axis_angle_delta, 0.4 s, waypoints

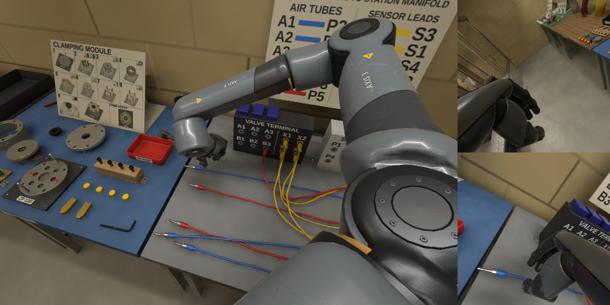R 518 -249 80, 9 7 -99, 43 -90 -3, 22, tips 17 27 124, 25 66 125, 6 66 124, -13 40 67. L 246 524 510, 0 1 -100, -68 -73 -1, 22, tips 16 -28 124, 25 -66 124, 6 -66 124, -13 -40 66. Base. Head -35 48. Camera 115 -45 611, 55 -38 -74, -57 -82 0

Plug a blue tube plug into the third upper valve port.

right position: 2.2 2.6 -2.1; rotation: -0.11 0.01 0.99 16.2; gripper: 2.2; thumb: 0.0 0.0 0.0; index: 0.0 0.0 0.0; middle: 0.0 0.1 0.0; ring: 0.0 0.0 0.0
left position: 0.0 0.0 0.0; gripper: 2.2; thumb: 0.0 0.0 0.0; index: 0.0 0.0 0.0; middle: 0.0 0.0 0.0; ring: 0.0 0.0 -0.1
base: 0.0 0.0 0.0
